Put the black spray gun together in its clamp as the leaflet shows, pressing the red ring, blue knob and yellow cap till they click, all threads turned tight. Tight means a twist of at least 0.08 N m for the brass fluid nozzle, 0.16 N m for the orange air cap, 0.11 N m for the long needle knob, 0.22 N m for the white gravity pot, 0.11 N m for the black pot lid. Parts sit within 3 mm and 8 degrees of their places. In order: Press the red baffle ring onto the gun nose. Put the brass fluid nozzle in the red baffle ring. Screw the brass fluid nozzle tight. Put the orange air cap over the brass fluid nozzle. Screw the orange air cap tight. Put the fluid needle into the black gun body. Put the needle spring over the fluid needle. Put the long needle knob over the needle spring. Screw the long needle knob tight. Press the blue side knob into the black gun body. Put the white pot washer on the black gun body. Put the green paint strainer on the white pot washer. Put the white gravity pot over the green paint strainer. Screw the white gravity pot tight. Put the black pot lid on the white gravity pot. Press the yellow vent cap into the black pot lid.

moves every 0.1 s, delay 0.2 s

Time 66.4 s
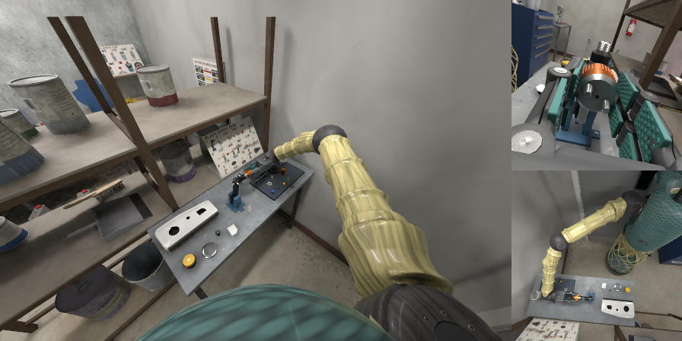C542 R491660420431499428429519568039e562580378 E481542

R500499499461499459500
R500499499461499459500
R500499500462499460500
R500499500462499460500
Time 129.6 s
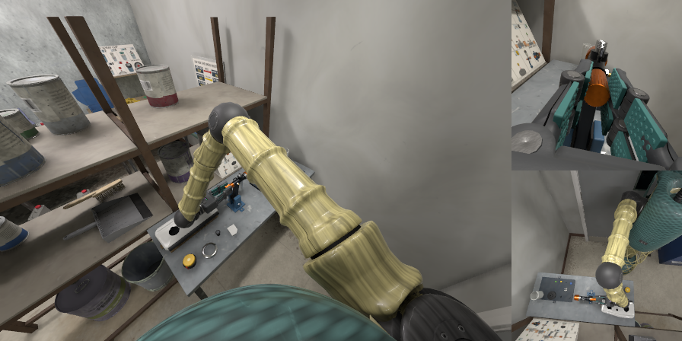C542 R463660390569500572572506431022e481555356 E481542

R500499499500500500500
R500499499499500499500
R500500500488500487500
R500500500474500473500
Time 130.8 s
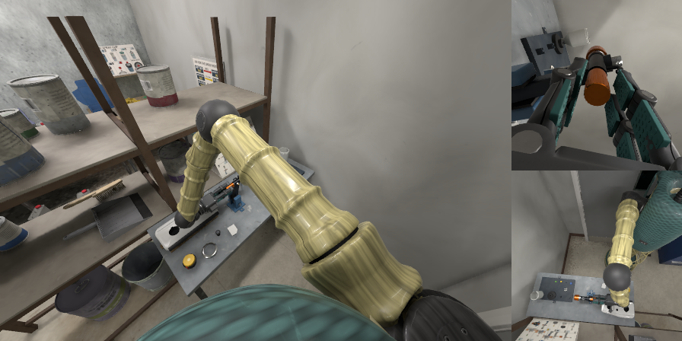C542 R463660390568500573521404481033e473550350 E481542

R500500500464501462500
R500500499464500462500
R500500500464500463500
R500500500464500463500
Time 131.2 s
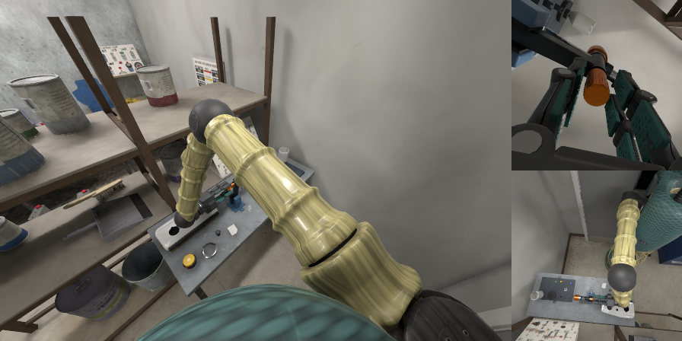C542 R463660390569500573466411532033e470549347 E481542

R500499500465500463500
R500499499465500462500
R500500499465500462500
R500500500464500463500
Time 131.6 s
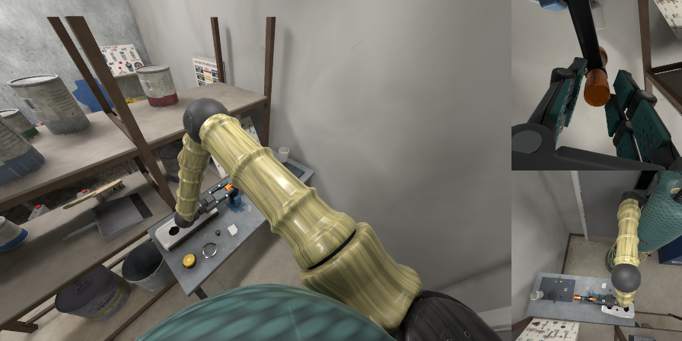C542 R463660390568500573431469565033e468548345 E481542

R500499500464501463500
R500499500465501463500
R500500500465500463500
R499500500464500462500
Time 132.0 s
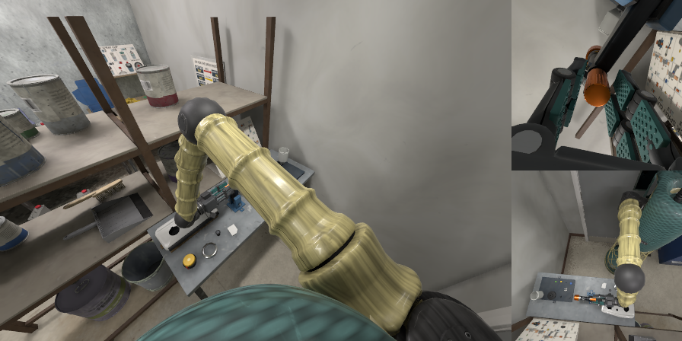C542 R463660390569500573435544562033e466547343 E481542

R500500499464500462500
R500500500465500463500
R500500500465500463500
R500500500468500467500e507502507
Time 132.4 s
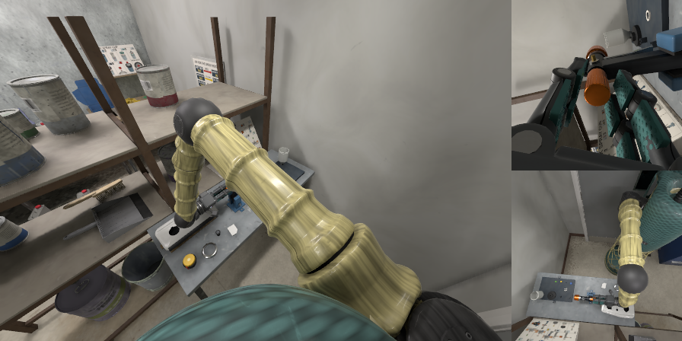C542 R463660390569500573476594522033e464547342 E481542

R500500500474500473467e513505513
R501500500484500483500
R500500500493500492500
R500499500499500498500
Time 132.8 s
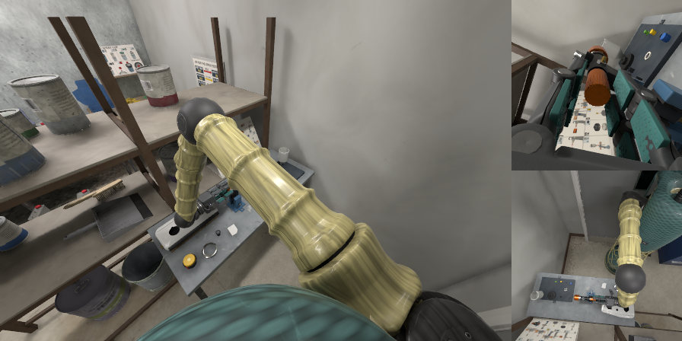C542 R463660390569501573520596480022e467548345 E481542

hold
R500499500510500510500
R500499500524500525500
R500500500533500535500
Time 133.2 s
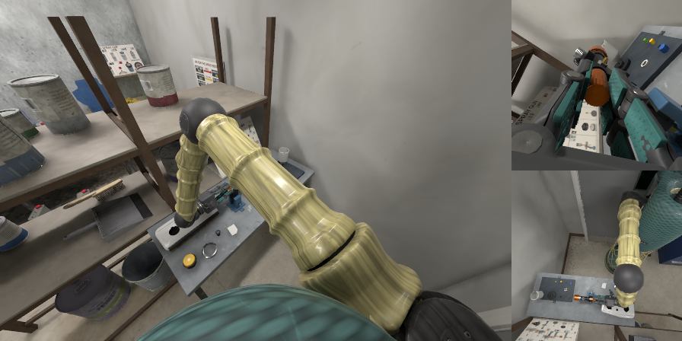C542 R463660390569501573522595479021e467548345 E481542

R500500500536500537500
R500499500536500538500
R500499500536500538500
R500500500536500537500
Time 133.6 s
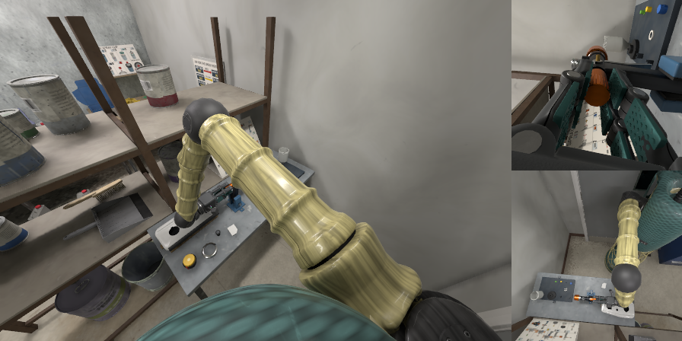C542 R463660390569501573472592526021e470549347 E481542

R500499500536500537500e509504508
R500499500536500538500
R500499500536500538500
R500499500536500537500
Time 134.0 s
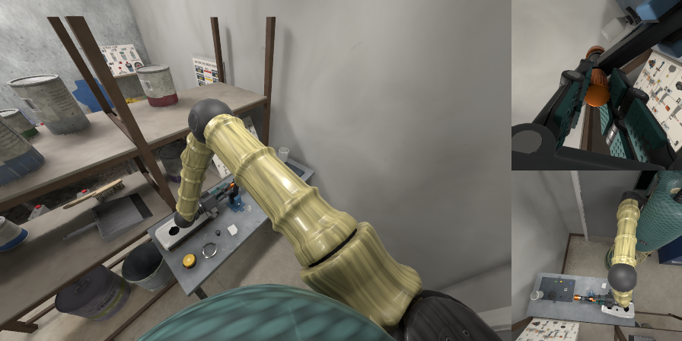C542 R463660390569501573433539563021e473550350 E481542

R500499500536500538500
R500499500536500538500
R500499500536500537500
R500499499536500537500
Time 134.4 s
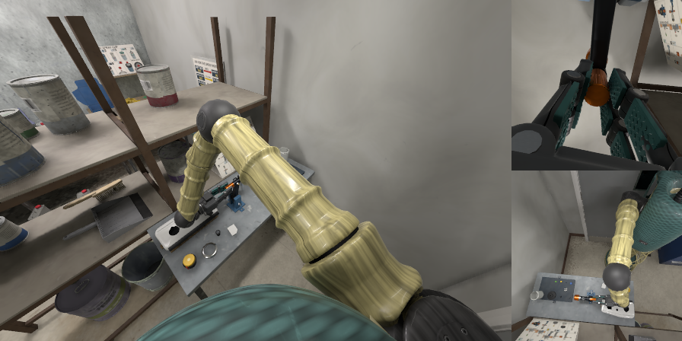C542 R463660390569501573433463564021e476552353 E481542

R500499500536500538500
R500499500536500538500
R500499500536500538500
R500499500536500538500
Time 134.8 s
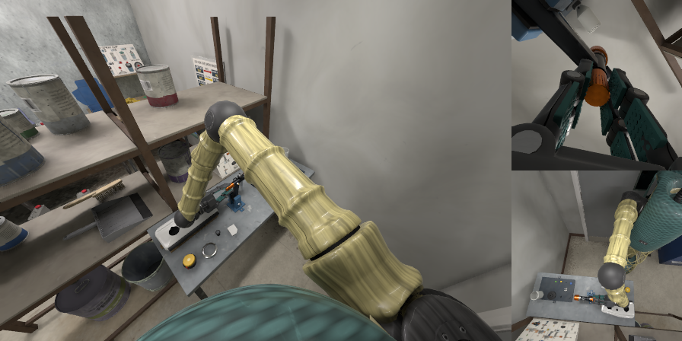C542 R463660390569501573471408528021e480554356 E481542

R500499499536500537500e508505506
R500499499536500537500e503501502
R500499499536500538500e500500500
R500500499532500533500e491494493
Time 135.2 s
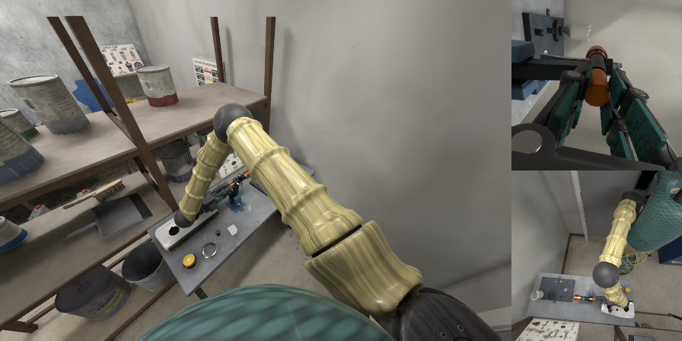C542 R463661390569501573526406476021e484556358 E481542

R500500499525500526500e476486482
R500499499518500519500e477486482
hold
hold
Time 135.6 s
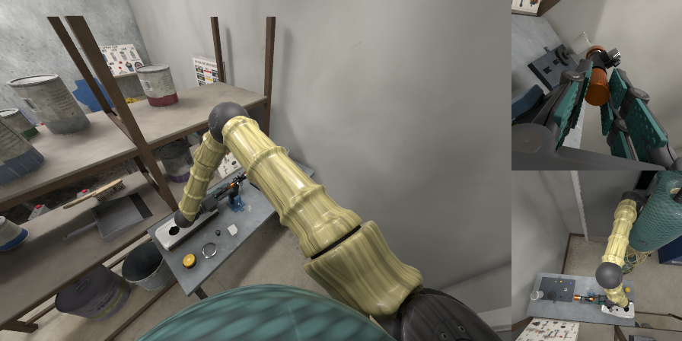C542 R463661391569501573560442444022e477552353 E481542

hold
R500499500509500508500
R500499500516500516500
R500499500516500517500
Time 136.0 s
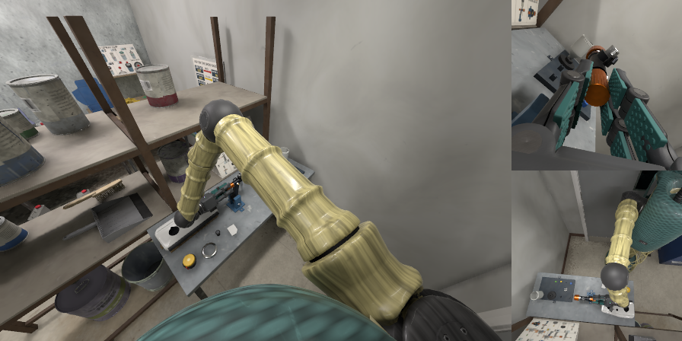C542 R463660390569501573563449441021e476552353 E481542

R500500500514500514500
R500500499509500509500
hold
hold
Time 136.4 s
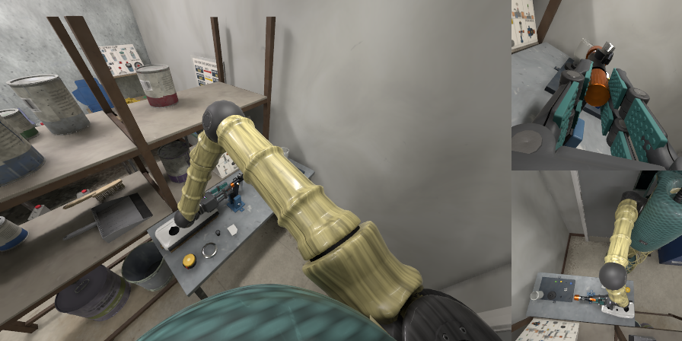C542 R463660391569500573570475434021e478553354 E481542

R500500499502500502515
hold
hold
hold
hold
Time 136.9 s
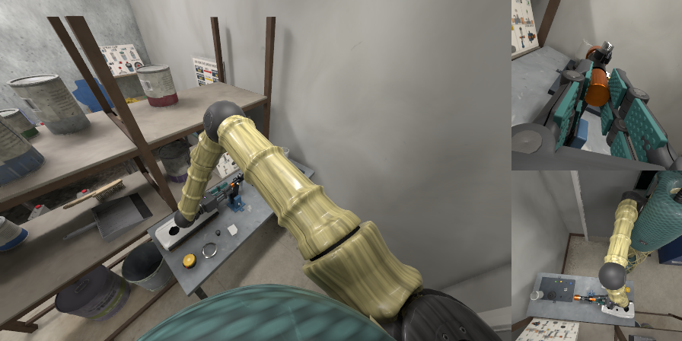C542 R463660390569500573571477433021e478553354 E481542

hold
R499499498
R492499489
R488498478498500501494
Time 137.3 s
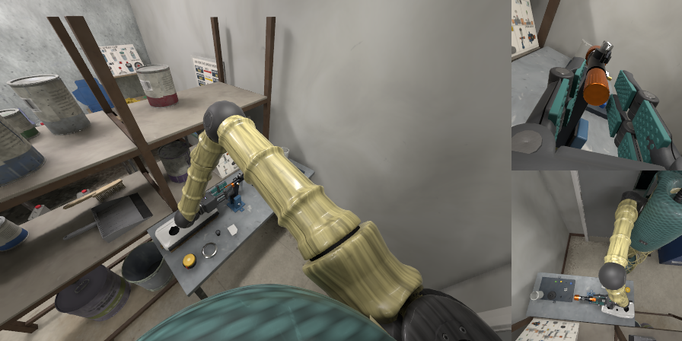C542 R463660390569500573571479433036e478553354 E481542

R503493468492500505500e506479499
R526488463487500510500e517454499
R546487467482500513500e539444507
R554491475479500514500e558449515
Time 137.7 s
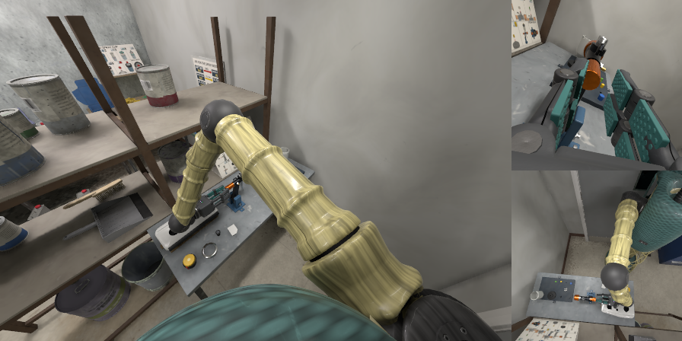C542 R463659380568509573572477435030e480544353 E481542

R556500494480500514500e567458518
R555508511481500513500
R553512520482500512500
R552513523483499512500e584483516
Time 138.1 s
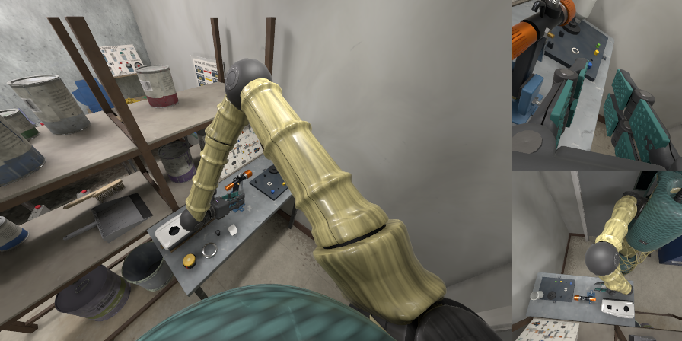C542 R484657373562542567578475443030e506526360 E481542

R551513524483498512500e571477504
R550513524483498512500e573479500
R549512524484498512500e584488500
R550514524484498513500
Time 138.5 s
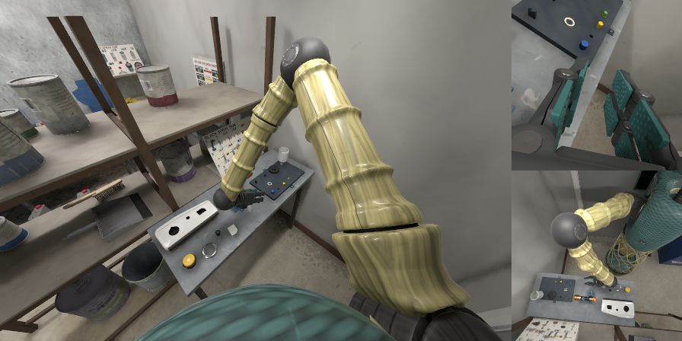C542 R506663383551567554584476451030e538518364 E481542

R551514525484498513500
R550515526483497514500
R543515528482497514500
R521517534482497515500
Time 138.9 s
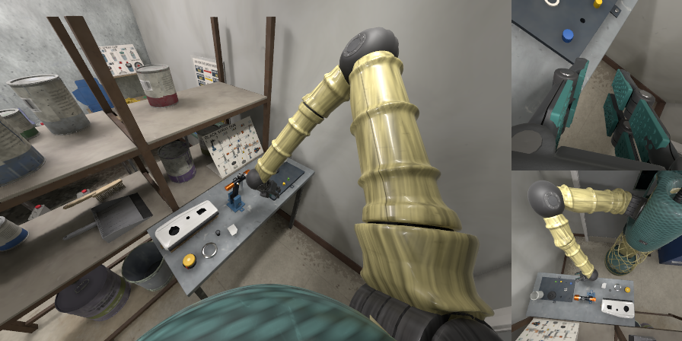C542 R528669393535586536589481459030e577519361 E481542

R498518540482496516500
R479519540483496516500
R468518535486497514500
R473519523491498509500
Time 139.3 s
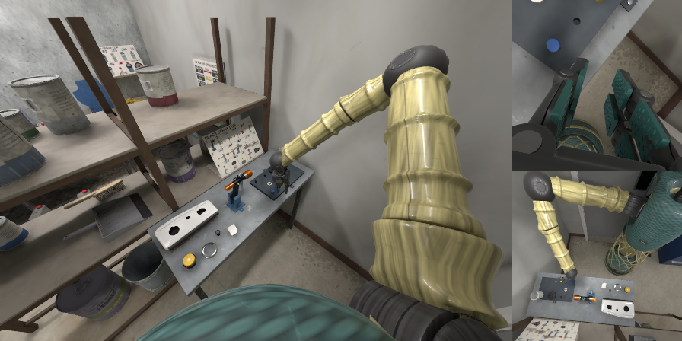C542 R533678411510599509595494468030e595531362 E481542

R484520511495498505500
R492514503
hold
R498500499
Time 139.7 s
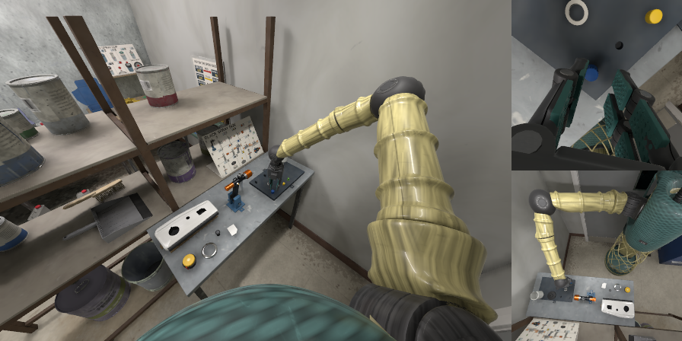C542 R526685418501600499596499471030e594544366 E481542

hold
hold
hold
R499499499
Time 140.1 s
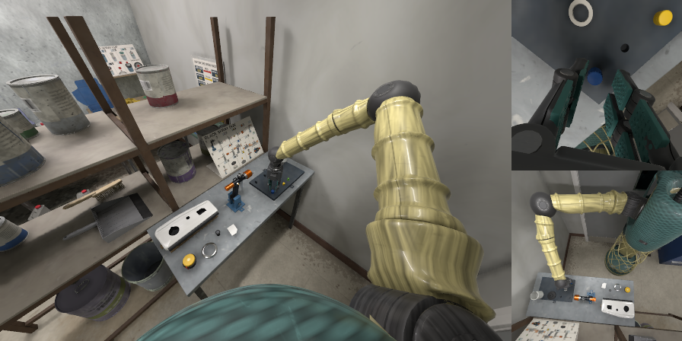C542 R525686418500600500596499471030e594544366 E481542

R498499498
hold
hold
hold
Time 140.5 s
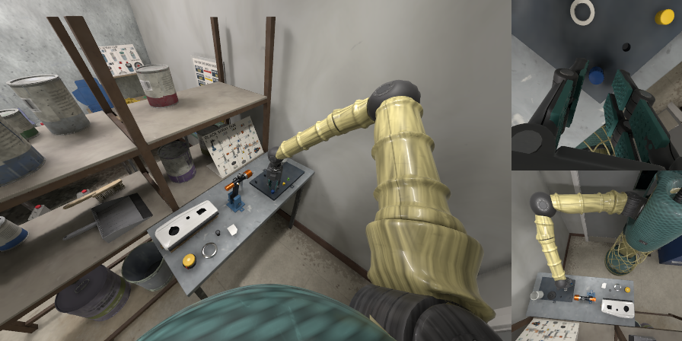C542 R525686418500600500596499471030e593544366 E481542

R500508500500500501500
R499517500
R500521500
R499518500
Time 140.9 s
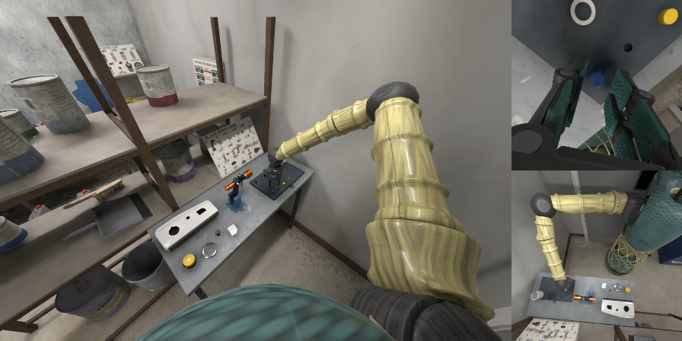C542 R524690418500600499596500471030e593546367 E481542

R499510500
R500503499501500500470
hold
R499499499500500500500
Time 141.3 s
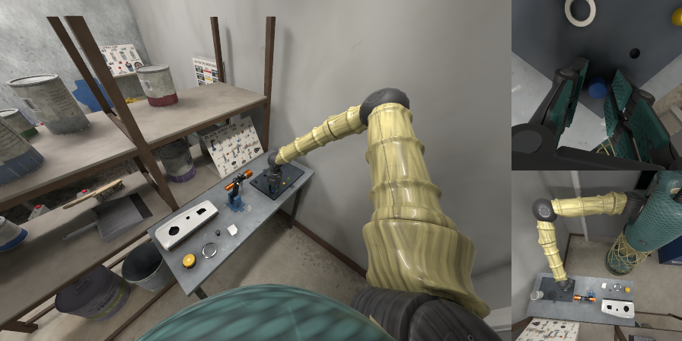C542 R525694418500600500596500471027e591549368 E481542

hold
R499498499
R498488498500500503500
R496478494501499507500
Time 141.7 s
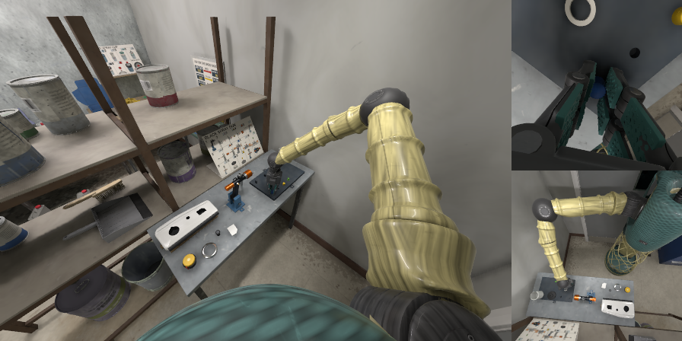C542 R524694418500600500596500471014e591549368 E481542

R492477487501499515500
R487482481502499523500
R485486478504499528500
R484486478506499529500
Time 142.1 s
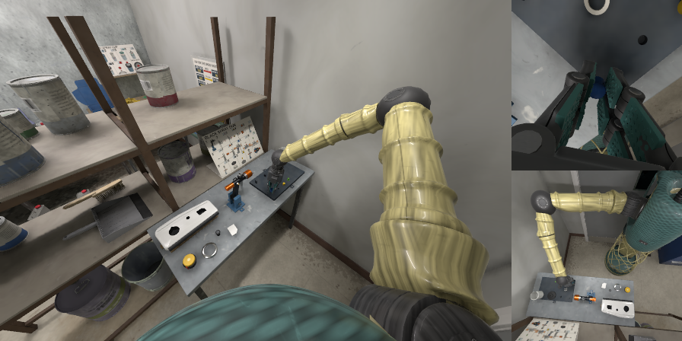C542 R521685413479598502594520472014e607549362 E481542

R484485478507499529500
R483483478509499528500
R484484478512501528500
R485484478514502527500
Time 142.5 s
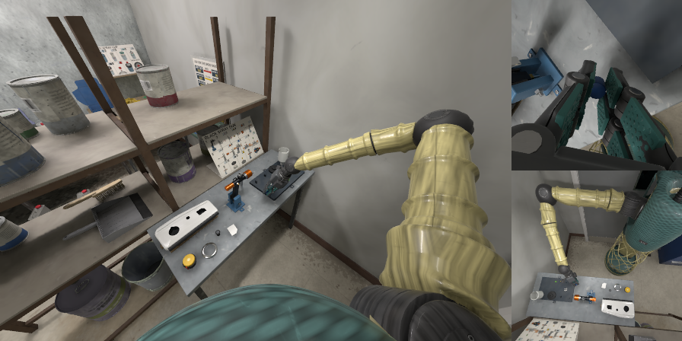C542 R514679404443581511578558478014e631562349 E481542

R486485479516503524500
R486485480517504521500
R483485481519504517500
R481484482520503512500
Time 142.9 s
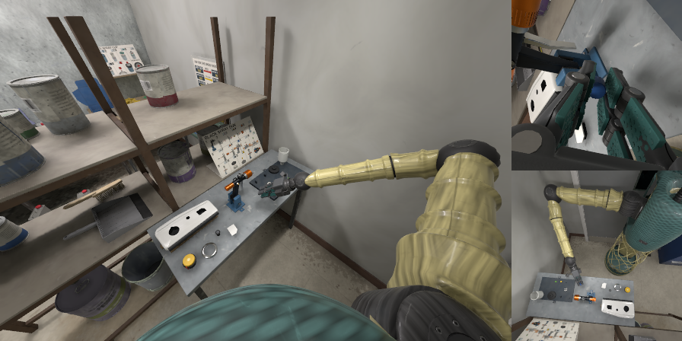C542 R508672395420553528553585492014e645576337 E481542

R479485483521503509500
R474485487525505507500
R469484491529508506500
R468486497530511504500
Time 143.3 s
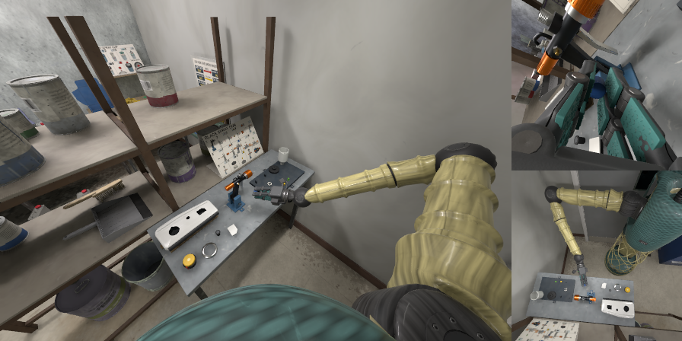C542 R499665389416528546540590518014e640576342 E481542

R470490503528514502500
R474493507521512501500
R478497510512508501500
R486499508506504501500
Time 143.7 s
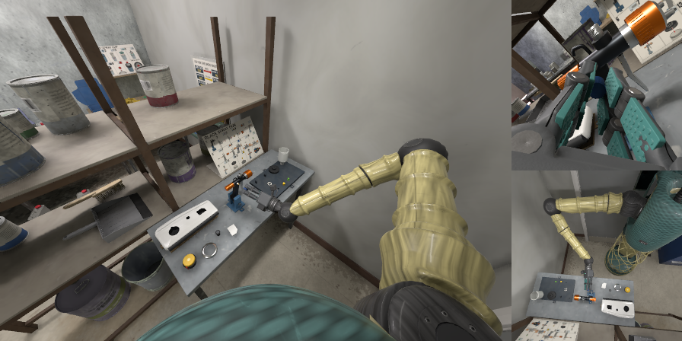C542 R487660390425504566542579544014e623582356 E481542

hold
hold
hold
R499500501
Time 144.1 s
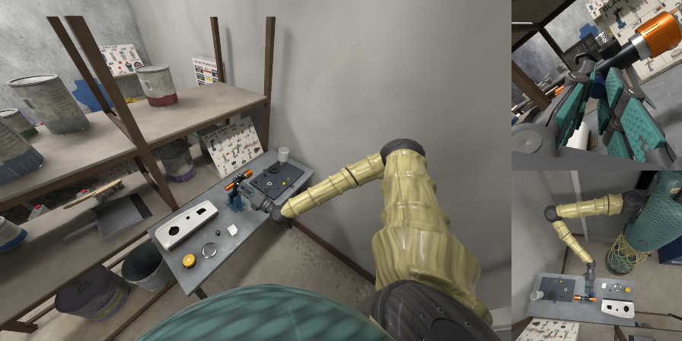C542 R483660392427499569543577547014e618584359 E481542

R498499503500501500500
R497499504
R496500504
R495500504
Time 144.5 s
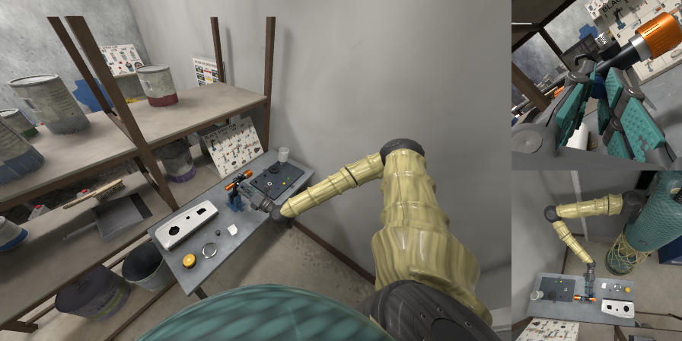C542 R483660393428499569544577546014e617584359 E481542

R495500504
hold
hold
hold
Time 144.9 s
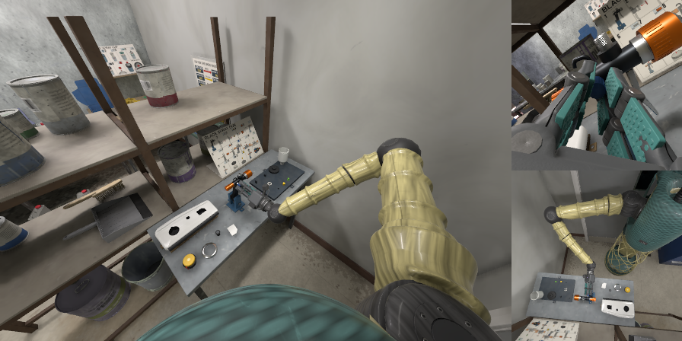C542 R481660394428499569544577546014e615584360 E481542

R497499502
R494499504
R493499505
R492499506
hold
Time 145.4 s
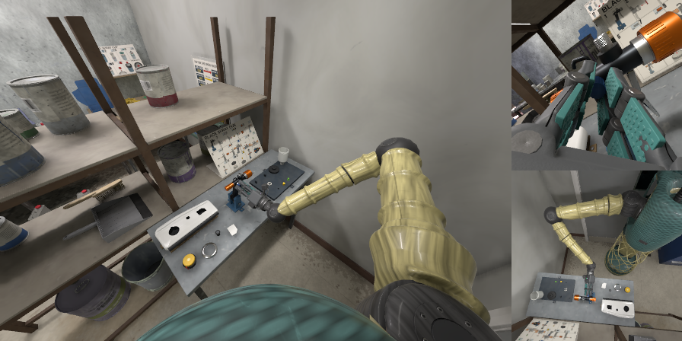C542 R480660395428499569544577546014e614584361 E481542

R493499505
R498499501
R502499498
R502499497
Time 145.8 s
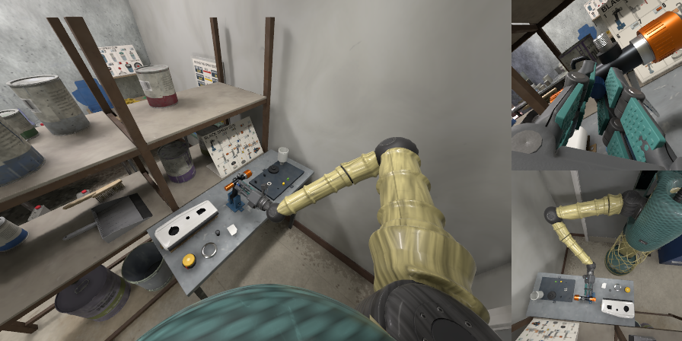C542 R480660395428500569544577546014e614584361 E481542

hold
hold
R502499497500500500515
hold
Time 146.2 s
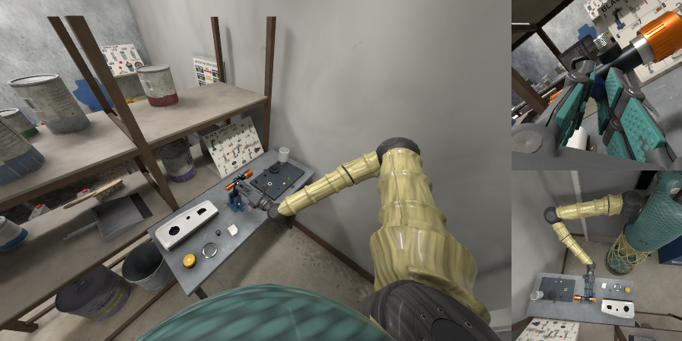C542 R481660395428500569544577546014e615584360 E481542

R502499497
hold
R505501497499499502506
R515502492497497504500
